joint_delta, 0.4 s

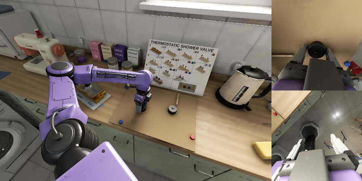R joints 152 65 58 127 -16 -119 97, 354 -235 268, 0 0 -100, 0 -100 0, 94. L joints 101 80 68 117 -65 -95 -8, 425 353 31, 0 0 -100, -96 -28 0, 68. Torso joints 766. Base. Head 47 46. Camera 105 59 604, 47 51 -72, 74 -68 0

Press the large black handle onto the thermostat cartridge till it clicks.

L496498497498493509496477 B500500500
